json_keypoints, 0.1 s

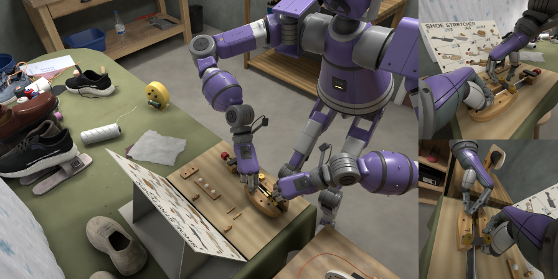R 484 -54 801, 2 2 -100, 66 75 3, 27, tips 14 26 125, 24 68 125, 6 68 125, -10 42 61. L 458 34 802, -11 -48 -87, -88 45 -14, 0, tips 15 -41 124, 22 -51 126, 4 -49 125, -11 -46 118. Base. Camera 1009 325 1595, -50 -53 -68, -67 74 -8
{"right": {"points": [481.5, -56.3, 920.9, 468.8, -71.1, 800.2, 500.0, -36.1, 801.8], "thumb": [14.2, 26.2, 124.6], "index": [23.5, 67.7, 125.1], "middle": [6.1, 68.5, 125.5], "ring": [-10.1, 41.5, 60.8]}, "left": {"points": [471.1, 91.5, 906.0, 449.3, 38.4, 800.1, 466.9, 29.4, 802.9], "thumb": [14.7, -41.5, 123.8], "index": [21.6, -51.1, 125.8], "middle": [4.0, -49.5, 124.8], "ring": [-11.3, -46.1, 118.5]}, "base": [0.0, 0.0, 0.000]}

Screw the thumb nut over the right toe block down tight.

{"right": {"points": [483.6, -58.7, 921.9, 476.2, -74.6, 801.1, 496.0, -34.2, 802.9], "thumb": [14.4, 26.5, 124.6], "index": [23.2, 67.5, 125.6], "middle": [6.1, 66.4, 125.5], "ring": [-10.0, 40.2, 65.1]}, "left": {"points": [470.7, 92.6, 898.1, 447.3, 39.4, 792.6, 464.9, 30.3, 795.1], "thumb": [15.7, -44.5, 122.9], "index": [20.7, -47.4, 124.5], "middle": [3.9, -49.8, 124.4], "ring": [-12.2, -51.6, 121.7]}}
